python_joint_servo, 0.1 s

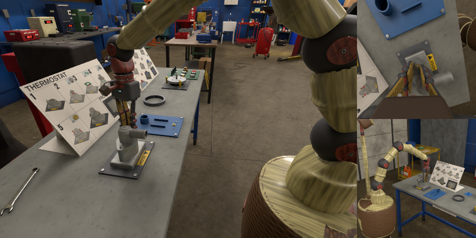R joints -10 23 15 86 5 58 96, 638 127 942, -4 7 -100, -100 -3 4, 19. Torso joints 125. Camera 172 529 1325, 46 -73 -50, -84 -54 0
arm.servo_j([-0.172, 0.394, 0.258, 1.501, 0.087, 1.013, 1.667])
arm.gripper.move(0.019)
torso.move(0.125)

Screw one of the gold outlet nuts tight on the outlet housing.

arm.servo_j([-0.161, 0.379, 0.265, 1.519, 0.094, 0.997, 1.653])
